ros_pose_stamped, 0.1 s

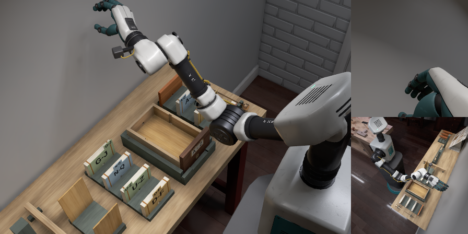R 725 -218 1365, 96 -1 -30, 24 -58 78, 36, tips 15 21 124, 21 72 126, 4 72 126, -12 73 122, -27 74 109. Base. Camera -28 497 2123, 37 -52 -78, -85 -52 -6
pose: {position: {x: 0.7253, y: -0.2180, z: 1.3653}, orientation: {x: 0.717, y: 0.366, z: 0.527, w: 0.273}}
gripper: {position: 0.0359}
thumb: {thumb_x: 0.0148, thumb_y: 0.0213, thumb_z: 0.1245}
index: {index_x: 0.0209, index_y: 0.0722, index_z: 0.1256}
middle: {middle_x: 0.0041, middle_y: 0.0721, middle_z: 0.1256}
ring: {ring_x: -0.0124, ring_y: 0.0728, ring_z: 0.1218}
little: {little_x: -0.0274, little_y: 0.0744, little_z: 0.1091}
base: {forward: 0.0000, left: 0.0000, turn_left: 0.000}

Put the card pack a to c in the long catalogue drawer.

pose: {position: {x: 0.7282, y: -0.2632, z: 1.3631}, orientation: {x: 0.664, y: 0.350, z: 0.591, w: 0.297}}
thumb: {thumb_x: 0.0153, thumb_y: 0.0210, thumb_z: 0.1242}
index: {index_x: 0.0209, index_y: 0.0724, index_z: 0.1252}
middle: {middle_x: 0.0041, middle_y: 0.0727, middle_z: 0.1252}
ring: {ring_x: -0.0125, ring_y: 0.0727, ring_z: 0.1218}
little: {little_x: -0.0275, little_y: 0.0742, little_z: 0.1094}
